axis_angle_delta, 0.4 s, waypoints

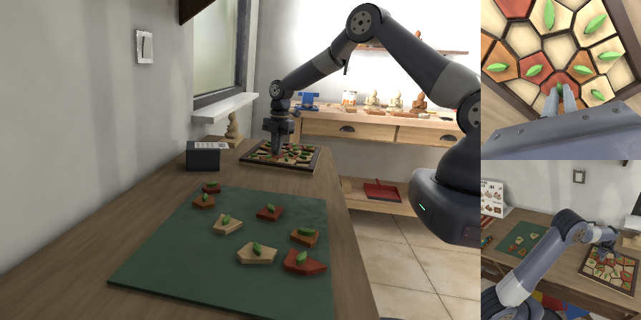R 566 -294 41, 0 0 -100, -91 42 0, 12. Base. Camera 424 788 344, 24 -92 -30, -96 -26 5

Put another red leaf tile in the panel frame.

position: 0.0 0.0 -0.1; rotation: 0.94 0.34 0.00 0.5; gripper: 2.2
base: 0.0 0.0 0.0
